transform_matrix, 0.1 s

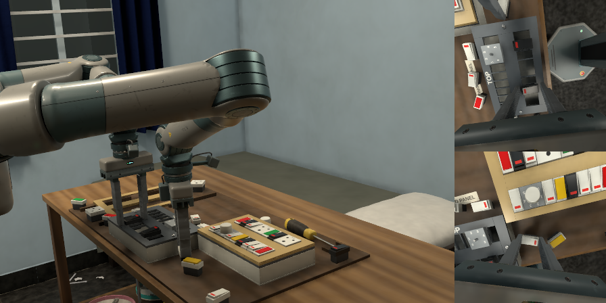R 467 -169 45, 0 0 -100, -38 -93 0, 44. L 435 45 69, 0 0 -100, -100 2 0, 55. Base. Camera -80 -1215 544, 53 82 -23, 83 -56 -6
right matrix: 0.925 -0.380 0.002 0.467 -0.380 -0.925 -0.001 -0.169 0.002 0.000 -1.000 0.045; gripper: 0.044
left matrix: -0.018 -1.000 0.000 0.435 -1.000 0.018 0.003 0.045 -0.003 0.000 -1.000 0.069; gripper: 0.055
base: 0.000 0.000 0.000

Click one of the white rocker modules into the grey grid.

right matrix: 0.925 -0.380 0.001 0.467 -0.380 -0.925 -0.001 -0.169 0.001 0.000 -1.000 0.044; gripper: 0.035
left matrix: -0.018 -1.000 0.000 0.435 -1.000 0.018 0.003 0.045 -0.003 0.001 -1.000 0.079
